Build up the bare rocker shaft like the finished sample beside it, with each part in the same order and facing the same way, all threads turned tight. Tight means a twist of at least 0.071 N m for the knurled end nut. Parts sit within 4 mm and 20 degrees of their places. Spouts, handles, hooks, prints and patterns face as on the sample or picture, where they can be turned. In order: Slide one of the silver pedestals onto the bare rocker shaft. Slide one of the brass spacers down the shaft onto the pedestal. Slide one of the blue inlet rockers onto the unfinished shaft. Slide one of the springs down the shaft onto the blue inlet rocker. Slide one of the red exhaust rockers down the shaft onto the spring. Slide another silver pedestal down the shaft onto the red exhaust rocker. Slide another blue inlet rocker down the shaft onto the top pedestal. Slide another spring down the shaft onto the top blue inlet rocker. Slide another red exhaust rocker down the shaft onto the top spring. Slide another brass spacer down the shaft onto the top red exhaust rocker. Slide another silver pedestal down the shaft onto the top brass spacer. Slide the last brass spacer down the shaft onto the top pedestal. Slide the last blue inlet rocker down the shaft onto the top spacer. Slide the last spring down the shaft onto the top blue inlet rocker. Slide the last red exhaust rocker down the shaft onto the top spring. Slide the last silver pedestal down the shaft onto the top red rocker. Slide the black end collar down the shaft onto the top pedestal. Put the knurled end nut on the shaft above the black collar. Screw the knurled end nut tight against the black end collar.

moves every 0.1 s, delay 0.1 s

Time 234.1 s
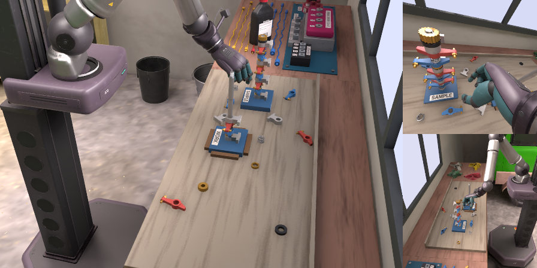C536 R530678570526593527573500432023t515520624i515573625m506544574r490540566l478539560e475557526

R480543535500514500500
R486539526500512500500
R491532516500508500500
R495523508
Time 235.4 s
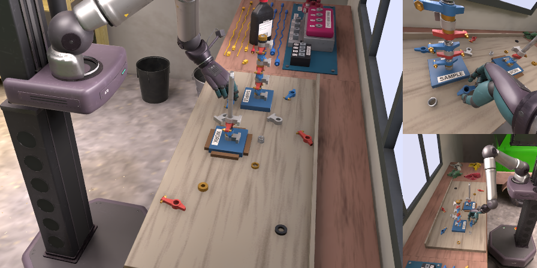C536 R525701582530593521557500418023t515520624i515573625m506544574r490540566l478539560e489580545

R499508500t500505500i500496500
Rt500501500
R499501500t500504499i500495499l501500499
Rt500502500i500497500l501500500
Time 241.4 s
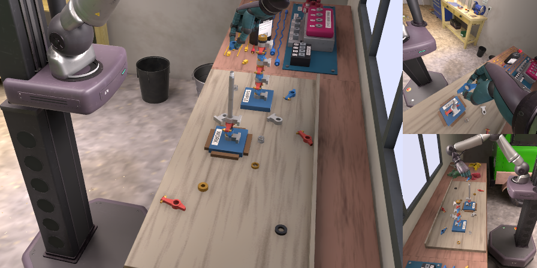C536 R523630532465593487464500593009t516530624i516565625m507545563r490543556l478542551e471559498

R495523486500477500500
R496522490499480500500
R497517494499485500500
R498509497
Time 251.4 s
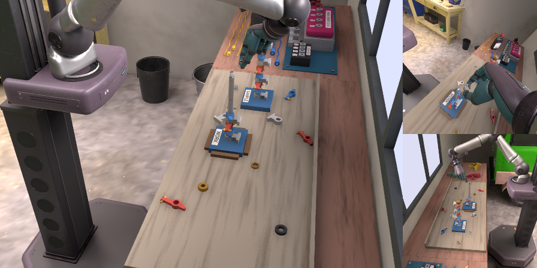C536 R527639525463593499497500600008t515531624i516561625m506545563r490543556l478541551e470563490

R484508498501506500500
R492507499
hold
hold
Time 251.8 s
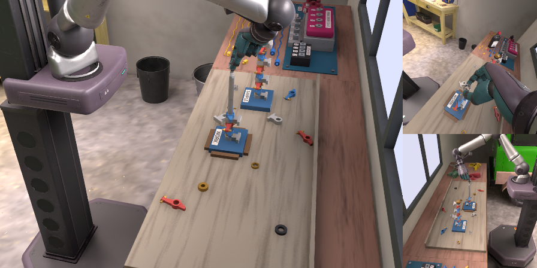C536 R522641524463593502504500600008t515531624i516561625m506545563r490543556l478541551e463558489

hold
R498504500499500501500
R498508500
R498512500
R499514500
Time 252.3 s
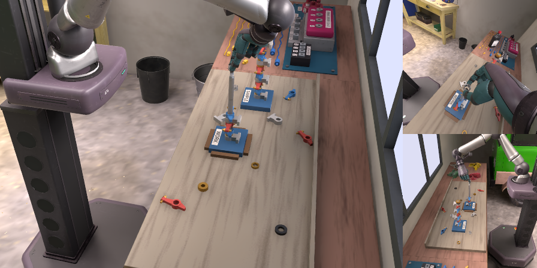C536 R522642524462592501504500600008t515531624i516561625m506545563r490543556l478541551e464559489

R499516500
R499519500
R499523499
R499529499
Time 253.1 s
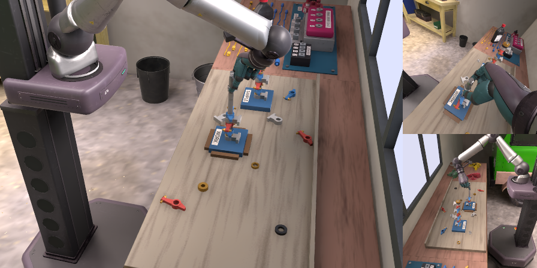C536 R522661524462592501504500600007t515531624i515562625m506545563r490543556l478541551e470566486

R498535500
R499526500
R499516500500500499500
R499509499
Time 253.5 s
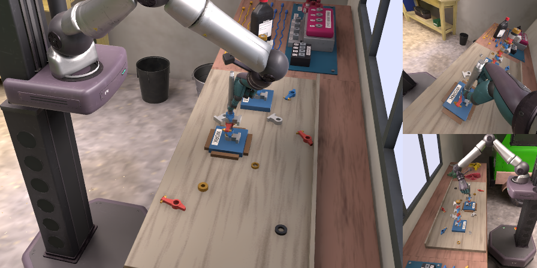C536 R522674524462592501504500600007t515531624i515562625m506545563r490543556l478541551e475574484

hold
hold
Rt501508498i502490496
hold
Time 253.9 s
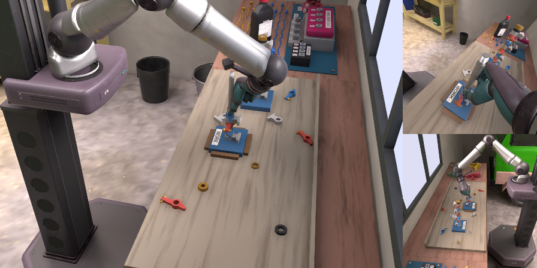C536 R522677524462593501504500600007t515531624i515562625m506545563r490543556l478541551e476575483

hold
Rt501506499i501492498
R499500500t500502500i500497500
Rt500499500i500501500
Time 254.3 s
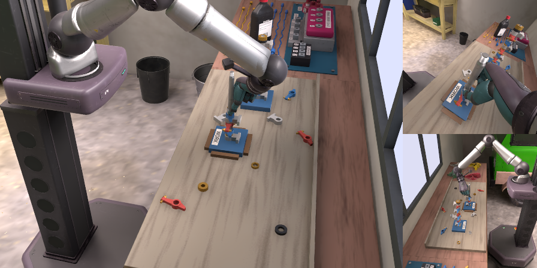C536 R522677524462593501504500600008t515531624i516562625m506545562r490543556l478541551e476575483

Rt500497500i500503500
Rt500496500i500504500
hold
Rt500497500i500503500m500499504r500498502l501499502
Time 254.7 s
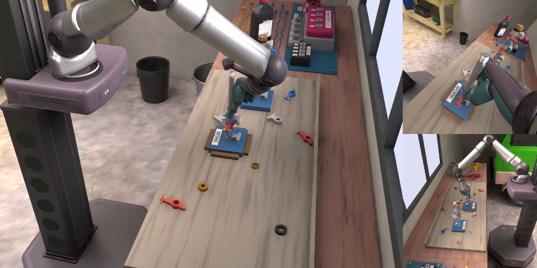C536 R522677524462593501504500600012t515528624i516565625m506545562r490543556l478541551e476575483

Rm500499506r500498506l501498505
Ri499502500m500500506l500499504
Rm500500506l500499502
Rm500500502r500500502l500500502
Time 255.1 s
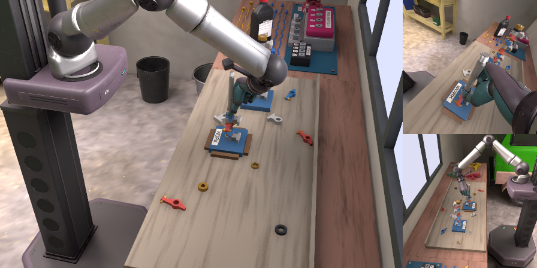C536 R522677524462593501504500600016t515525624i516568625m506544568r490540561l479540555e476575483

Rm500500502r500500502
R499498499t500496500i500504500m500500502r500500502
R500492499500501500500r500500502l500500502
R502484497m500500502r500500502
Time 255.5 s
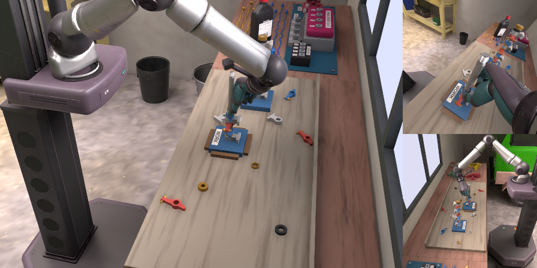C536 R522676524462593501504500600021t515522624i515572625m507544572r490540564l478540557e476575483

R507477492500504500500m500500502r500500502
R512476484500507500500l501500501
R512481473500511500500
R506488463500513500500
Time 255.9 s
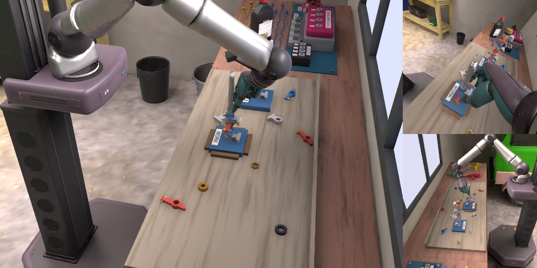C536 R525670521463593503510500600022t514521624i515573625m507544574r490540566l479539559e474572483

R493497453500514500500
R481503447500514500500
R471507445500514500500
R466509445500513500500
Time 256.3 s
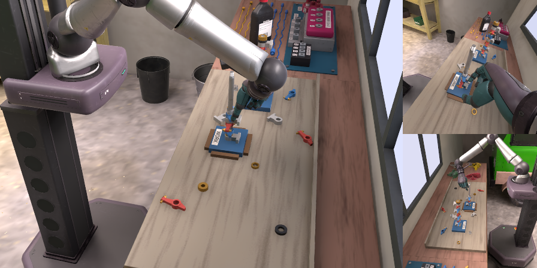C536 R522669504463593510527500596022t514521624i515573625m507544574r490540566l479539559e467571477

R462512447500512500500
R460513448500512500500
R459515449500512500500
R459516450500513500500
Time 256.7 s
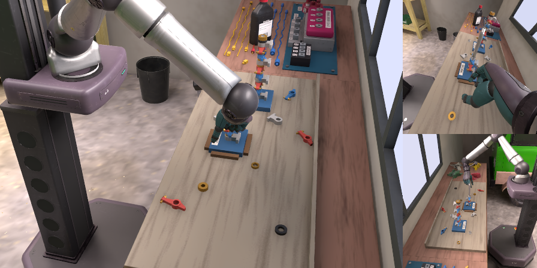C536 R510673486466593515541500591022t514521624i515573625m507544574r490540566l479539559e456569468

R459520452500514500500e472504482
R460523453500516500500
R460529456499517500500
R462533460499517500500
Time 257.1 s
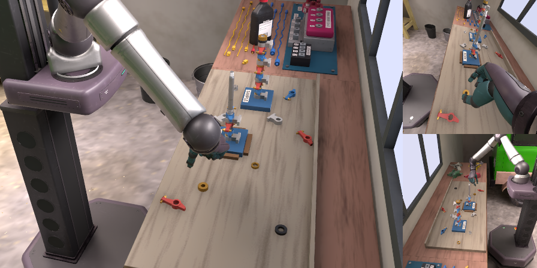C536 R496680468469593522557500582022t514521624i515573625m507544574r490540566l479539559e445570461

R467535468499516500500
R473535475500513500500
R481530483500510500500
R488524489500506500500
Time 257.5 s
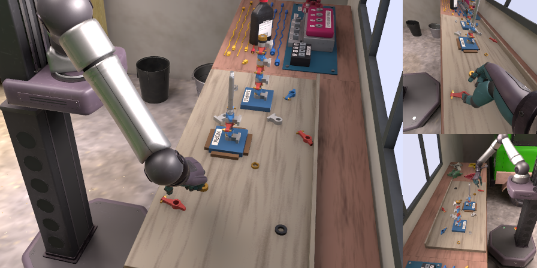C536 R485693457473593527571500570022t514521624i515573625m507544574r490540566l479539559e437577454

R494514496
R497506499499501500500
hold
hold
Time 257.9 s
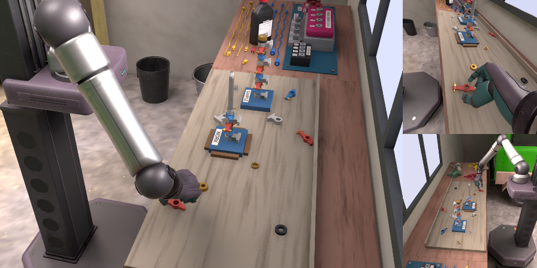C536 R483698455474593528574500567022t514521624i515573625m507544574r490540566l479539559e435581451

R500499501
hold
hold
hold
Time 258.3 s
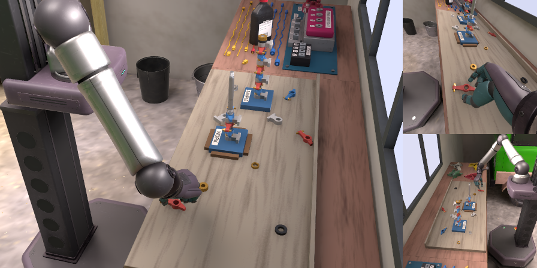C536 R483698455474593528574501567022t514521624i515573625m507544574r490540566l479539559e435581451

R500499502
hold
hold
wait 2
R502505504500502499500
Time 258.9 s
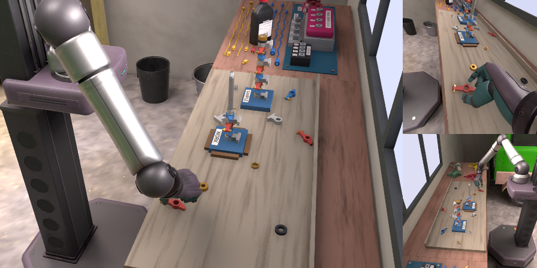C536 R483698455474593528574501567022t514521624i515573625m507544574r490540566l479539559e436581451

R505510507500503499500
R505515507
R502516504t500505500i500495500
R500513501
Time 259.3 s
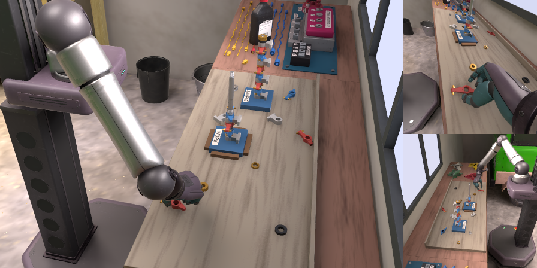C536 R485702457476593528576500565022t515521624i515573625m507544574r490540566l479539559e436583450

R499509501i500495500
hold
Rt501507499i501493499m500500499r500500499l500500499
Rt500502500i500497500m499500500r499500500l500500501
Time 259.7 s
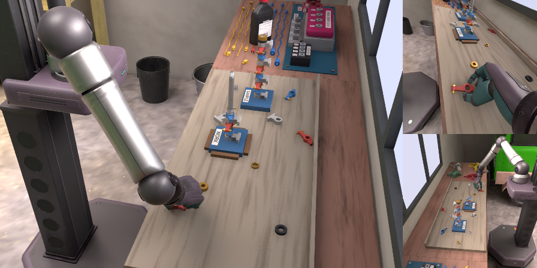C536 R485705457476593528576500565014t515526624i515567625m507544574r490540566l479539559e437586449

Rt501506499i501493499m500500498r500500498l500500499
Rt501512497i502488496m500500497r500500497l500500497
Rt501515496i502485495m500500497l501500497
Rm500500497r500500497l501501498
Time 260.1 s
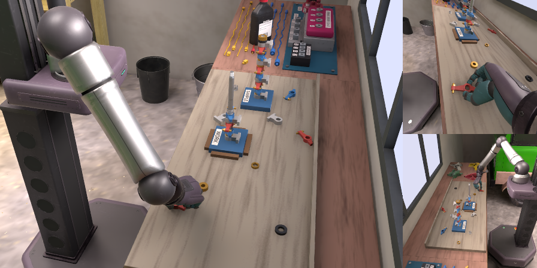C536 R485705457476593528576500565010t515529624i516563625m506544571r490540563l479540557e437586449

Rt502517495i502486496m500500497r500500497l501501498
Rm500500497l500500498
Rm500500497r500500497l500500498
hold
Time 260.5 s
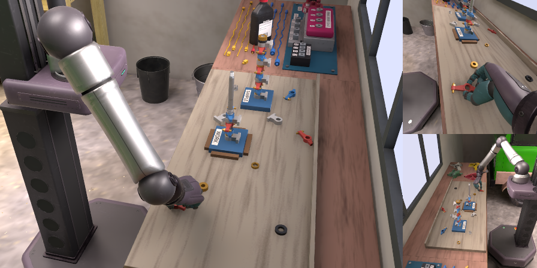C536 R485705457476593528576500565009t515530624i516564625m506544568r490540560l479540554e437586449

Rt501515496i501484495m500500497r500501497l500501498
hold
R500496501
R500489501500499500500t502516495m500501498r499501499l500501499
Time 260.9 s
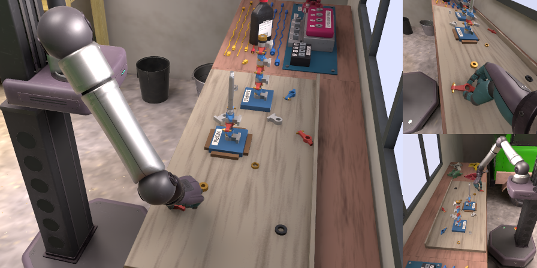C536 R485705457476593528576500565009t515529624i515563625m507544565r490541557l479541552e437586449

R501479503500496500500
R503468506500492500500
R506461511500487500500r500501499
R509458515500482500500
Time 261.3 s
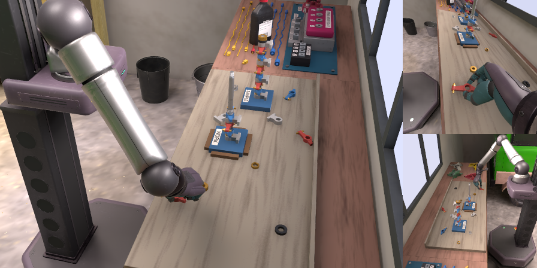C536 R485697458474593527572500570010t515530624i515563625m507545563r490542557l478542551e437582451

R510460517500479500500
R510463517500478501500
R510466518500477501500
R510468519500477501500
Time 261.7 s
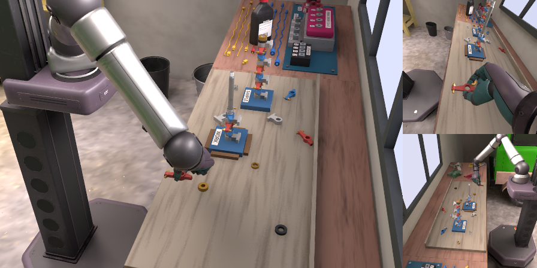C536 R489682464467593518549500587010t515530624i515563625m507545563r490542556l478542551e442572459

R511469519500477500500
R511470520500478500500
R511470522500478500500
R511468524500478500500
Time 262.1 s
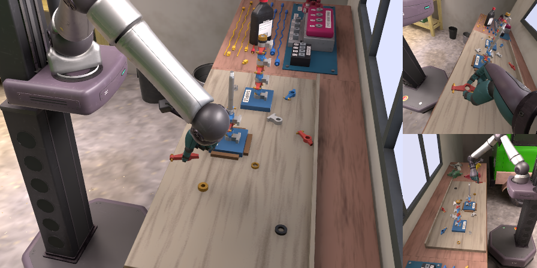C536 R493673469464593510526500596010t515530624i515563625m507545563r490542556l478542551e446569463

R512466527501477500500
R513463529500477501500
R514460531500477501500t501515495i503485495
R514458531500478500500
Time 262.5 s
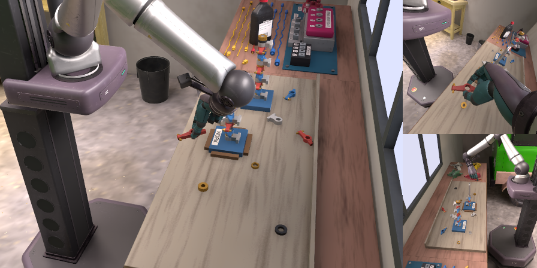C536 R497661478463593499498500600010t515530624i515563625m507545563r490542556l478542551e451564470

R514458530500478500500
R515461530500478500500
R516466532500477500500
R517472534500477500500
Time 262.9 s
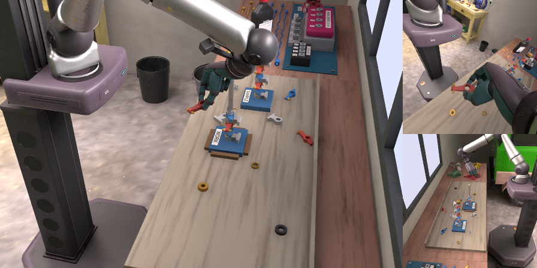C536 R503646489465593489471500596010t515530624i516563625m507545563r490542556l478542551e455559478

R518478538500478501500
R520484541500478501500
R522491545500478500500
R522496547500477500500
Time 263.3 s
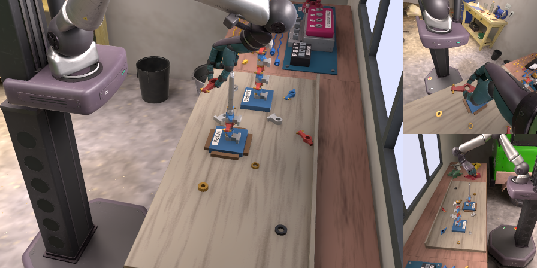C536 R510639502468593480446500584010t515530624i516563625m507545563r490542556l478542551e462559485

R522500548500478500500
R521502546500480500500
R518504539500483500500
R513505530500487500500
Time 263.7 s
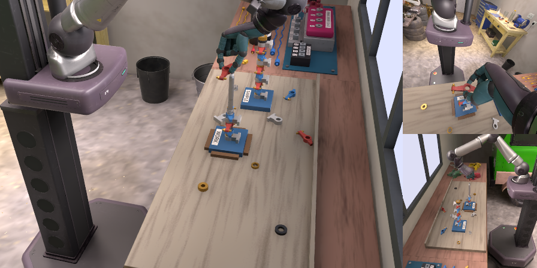C536 R519639520475593471424500565010t515530624i516563625m507545563r490542556l478542551e475565496

R508505520500492500500
hold
hold
hold
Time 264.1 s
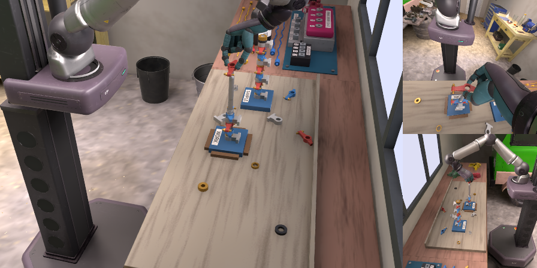C536 R521641525477592469420500560010t515530624i516563625m507545563r490542556l478542551e479567499

hold
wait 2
R498499498
hold
R498499498
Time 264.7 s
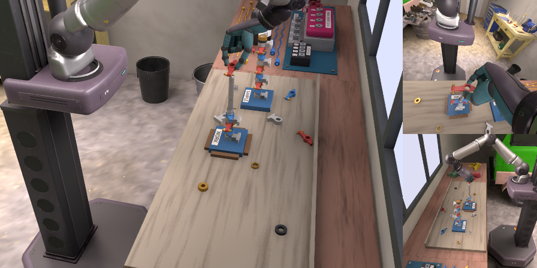C536 R521641525477593470420500560010t515530624i516563625m507545563r490542556l478542551e478567499

hold
hold
R499504499
R499508499501499499500
R499513499
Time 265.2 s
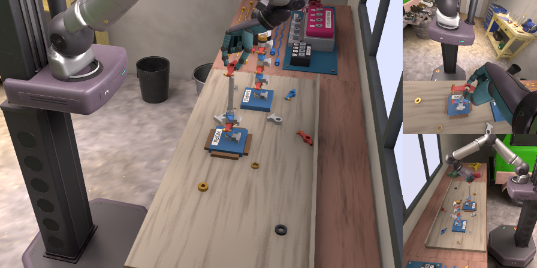C536 R521641524477593470420500560010t515530624i516563625m507545563r490542556l478542551e478567499

R499514500
R499516500
R499518500
R499521500
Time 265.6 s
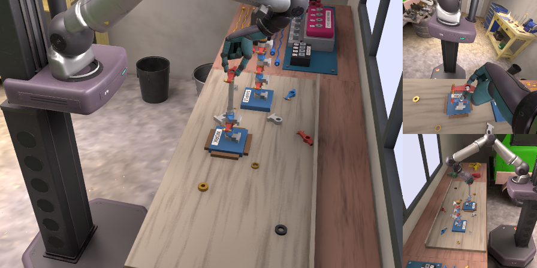C536 R521646525478593470419500559010t515530624i516563625m507545563r490542556l478542551e480569499

R498525500
R499533500t503515496
R499539499500499500500
R499541499
